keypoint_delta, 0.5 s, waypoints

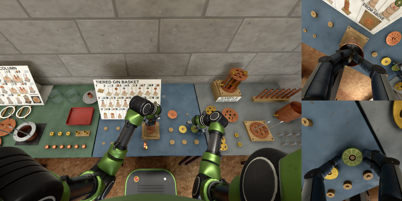R 297 890 327, 1 100 0, 87 -1 -49, 54, tips 0 -36 145, 12 35 146, -12 35 147. L 3 737 319, -7 100 -1, 90 7 43, 2, tips 0 10 145, 12 -10 147, -12 -8 146. Base. Head 0 58. Camera 912, 0 85 53, 100 0 0

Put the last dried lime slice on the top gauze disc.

R500500500513500493487500507t500508500i500492500m500492500 L500500500514501507486499493t500509500i500493500m500490500 B500500500
